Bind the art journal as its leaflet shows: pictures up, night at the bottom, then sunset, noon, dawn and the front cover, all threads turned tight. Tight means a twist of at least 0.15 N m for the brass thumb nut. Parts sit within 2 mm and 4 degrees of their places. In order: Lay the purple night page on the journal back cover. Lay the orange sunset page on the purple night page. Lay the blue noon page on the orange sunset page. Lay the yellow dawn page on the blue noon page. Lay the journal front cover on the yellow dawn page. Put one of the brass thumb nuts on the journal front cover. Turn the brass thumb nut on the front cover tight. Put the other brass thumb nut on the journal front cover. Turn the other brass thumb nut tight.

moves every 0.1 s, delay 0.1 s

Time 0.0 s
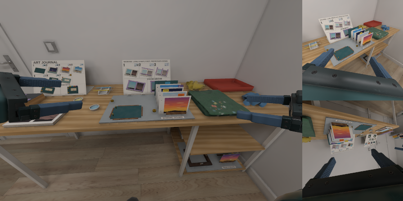C531 R566541312437532571426503433110e613593247 L443529309548536579578523442110e373569249 E491531

hold
R500498500 L500498500
R500493500e500493500 L500493500e500493500
R500487500e499487499 L500487500e500487499
R500481500e499481500 L500481500e500481500
R500477500e502477502 L500477500e500477502
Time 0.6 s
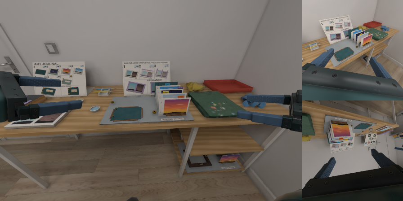C531 R566540312437532571426503433110e614592247 L443529309548536580578523442110e373569250 E491531

R500475500e503475502 L500475500e500475503
R500476500e502476501 L500476500e500476502
R500479500e500479500 L500479500e500479500
R500480500e500481500 L500480500e500480500
R500480500e500480500 L500480500e500480500
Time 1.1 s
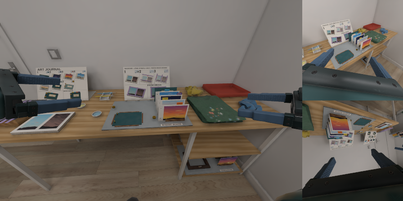C531 R566539312437532571426503433110e615592248 L443528309548537579578523442110e373569251 E491531

R500480500e500480500 L500480500e500480500
R500481500e499481499 L500481500e500481499
R500481500e499481499 L500480500e500480499
R500479500e500479500 L500479500e500479500
R500480500e500480500 L500480500e500480500
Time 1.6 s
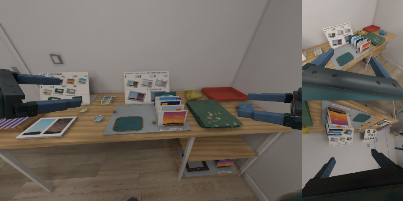C531 R566539312437532571426503433110e615591248 L443528309548537580578523442110e373568251 E491531

R500481500e499481500 L500481500e500481500
R500484500e497484498 L500484500e500483498
R500489500e495489497 L500489500e501489496
hold
hold
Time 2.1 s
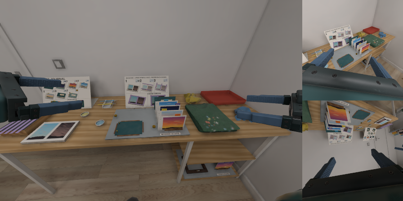C531 R566541312437532571426503433110e613593247 L443530309549536579578523442110e373570249 E491531

hold
R500499500
hold
B501500499
B506502491
B514504478
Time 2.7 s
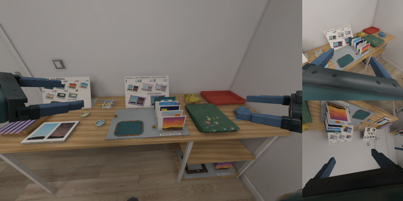C531 R566541312437532571426503433110e613593247 L443529309548536580578523442110e373569250 E491531

B523507464
L500501502 B532509451
B539510441
B544511434
B546512430
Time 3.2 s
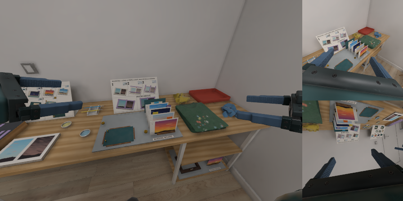C531 R566541312437532571426503433110e613593247 L443530309548537579578523442110e373569250 E491531

B547512428
B545511430
B542510436
B536509445
B529508456
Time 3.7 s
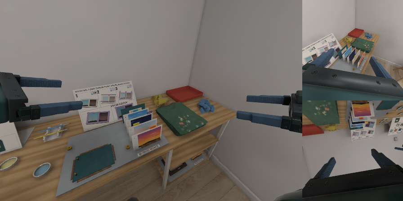C531 R566541312437532571426503433110e613593247 L443530309549537579578523442110e373569249 E491531

B520506468
B511504482
hold
hold
hold
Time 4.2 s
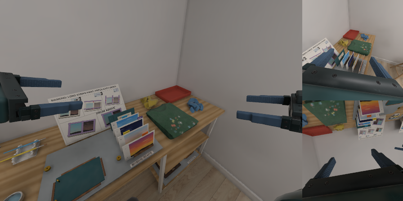C531 R566541312437532571426503433110e613593247 L443530309549537579578523442110e373569249 E491531

hold
hold
E507504
E529518
E561537
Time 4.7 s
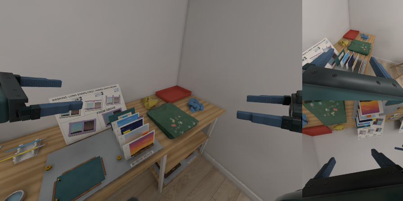C532 R567540311438532572425503434110e613593245 L444529310550536579577523441110e373569252 E492532

E588554
E599561
E589555
E561537
hold
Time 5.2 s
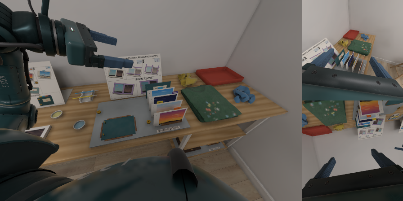C549 R598534273478532592403503476110e609586193 L489523329580537547541523412110e399563309 E520549

hold
hold
hold
hold
hold
R497504505497497507460 L502507504499501502460
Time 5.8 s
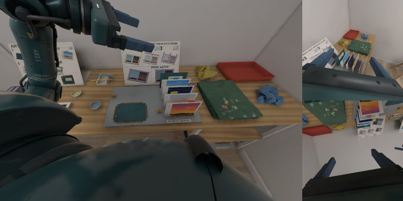C550 R600534269482532593402503480110e607586189 L493522330582537543537523410110e402562314 E522550

R492509511492493516460 L504515508497502505460
R487513518486488524460 L507522512496503507460
R482516521481486529460 L508527514495503508460
R479518521477486530460 L508531515495504509460
R477518519475486529460 L508531516495504509460
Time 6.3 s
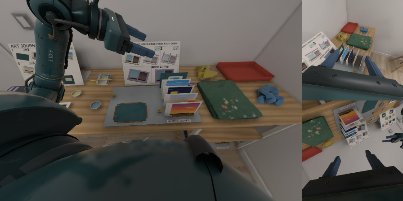C550 R592541278447542574418453468068e615576189 L496535336579550535529520407069e404565314 E522550

R476517516473487526468 L508530516494504509460
R475515514472487523500e525447504 L508529514494503509467
R480512510477491517500e520447502 L506523511496502507500
R487508506484495511500e513457504 L503515508498502504500
R490506504488496508500e508474506 L502510505498502503500
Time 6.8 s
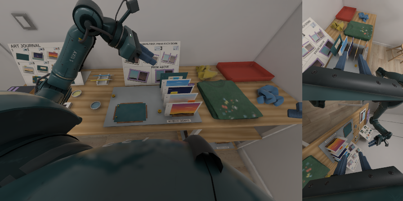C550 R581549285419543539449415487036e626551191 L500549344573564526521515403027e408566316 E522550

R492505504489497507500e505494514 L503510505498501503500
R491505505489497508500e502516521 L503511506498501504500
R488507505486496509500e500528528 L503513507498502504500
R481512507477493512500e498532539 L506520511497503506500
R474516509468492516500e495532546 L507528514495503508500
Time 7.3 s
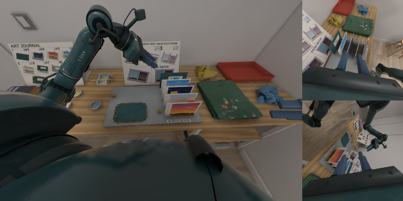C550 R575553287410537522464407509036e627559205 L502556348568570520516513402027e412567318 E522550

R470516510463492518500 L508531516494504509500
R469516509462493517500 L508530516494504510500
R468516508463494516500 L508530515495504510500
R467517508463495516500 L508530515495503509500
R466517509462496516500 L510531514495503508500
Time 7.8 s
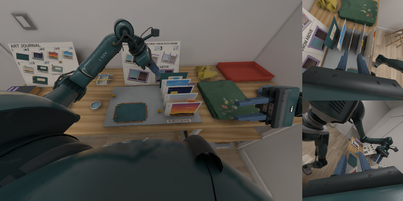C550 R558562292401509492488428568036e621573224 L507573357555583507508503400027e421568322 E522550

R465516510462497516500 L513529511497503506500
R463516510462498517500 L515526507498502504500
R461517510462498517500 L516522503
R460517510463499517500 L513516501
R459517509463499517500 L509511500
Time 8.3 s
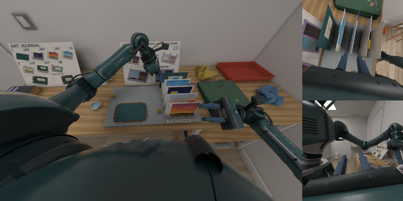C550 R537571298405470494497490599036e610586229 L514586360550587502505500400027e429571323 E522550

R458517508463500517500
R458517508462500516500 L501501500
R458517507462500517500
R460517506464501516500
R468514504472501513500
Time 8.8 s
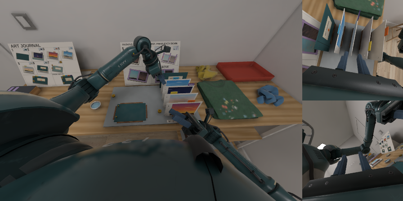C550 R514581302419447525488556582036e596600225 L515588360550587502505500400027e430572323 E522550

R479509502480501509500
R490505500490501504500
hold
R500500500500500500500
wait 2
L501502500
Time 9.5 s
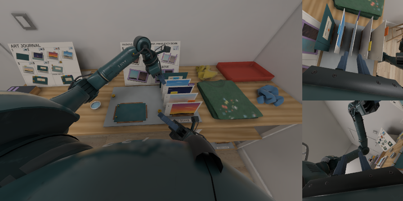C550 R508583303423446535484570570036e591603222 L515587360550586502505500400027e430572323 E522550

L506511502500499500500
L511522504
L515529503e512513495
L517531502500499500500
L515527501
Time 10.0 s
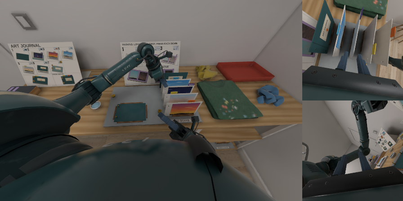C550 R508583303423446535484569570036e591603222 L522599362550586503506500400027e435576321 E522550

L511521501
L506512500
hold
hold
L500499500500500500472
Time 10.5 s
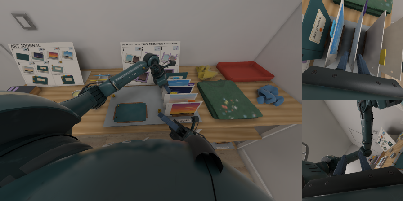C550 R508584303423446535484569570036e591603222 L525605362550586503507500400027e437578320 E522550

hold
hold
hold
hold
hold
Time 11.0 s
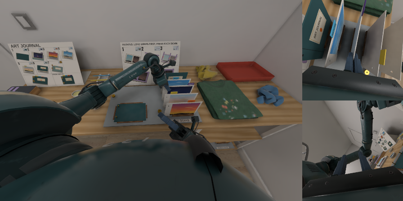C550 R508584303423446535484569570036e591603222 L525605362550587503507500400002e437578320 E522550

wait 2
L500491500
L500481500
L500479500
L500483500
L500490500
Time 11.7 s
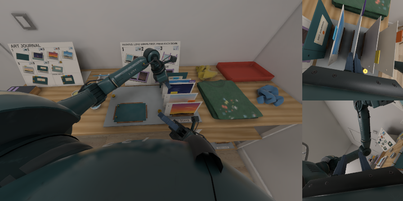C550 R508584303423446535484569570036e591603222 L525598362550587503507500400002e437575322 E522550

L500496500
hold
hold
R501500502 L489494500499500500500
R501501504 L476487499497500500500
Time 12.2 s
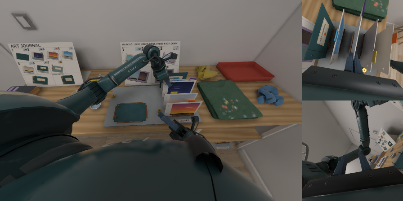C550 R508584303423446535484569570036e591603222 L524596362550587503507499400002e436574323 E522550

R500502504 L466482499495500499500
R500502505 L460479499494500500500
R501503506500499500500 L458476499493500500500
R501503506 L457475499493500500500e476491497
R500502505 L457476499493500500500
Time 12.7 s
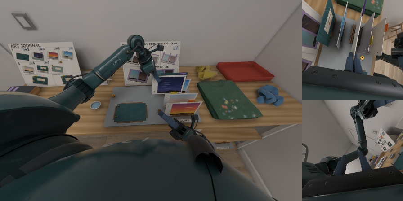C550 R509585306423446535483569570036e591603225 L501583361551586494507488401002e422569321 E522550

R500502505 L457477498493500500500
R501502505 L457476498493500499500e473482495
R501502504 L458476496492500499500e471479494
R500502503 L460478486490499499500e468479490
R500501502500499500500 L464482475488498499500e465482484
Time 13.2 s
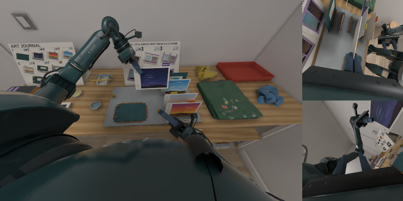C550 R509586308423446535483569570036e590603227 L480571359552584483507476403002e406560318 E522550

R500500501 L472488464485496498500e466488479
L480493457483495498500
L486496454483495498500
L487497453483495497500
L487497453484494497500
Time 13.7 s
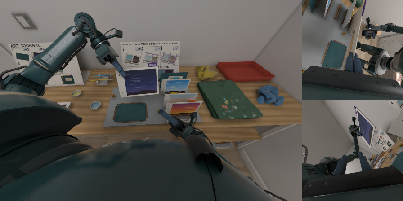C550 R509586309423446534482569570036e590603227 L468566337557574465513449415002e388553303 E522550

L488496456485495498500
L491497464487496498500
L494498475490497498500
L497499488
L499500497
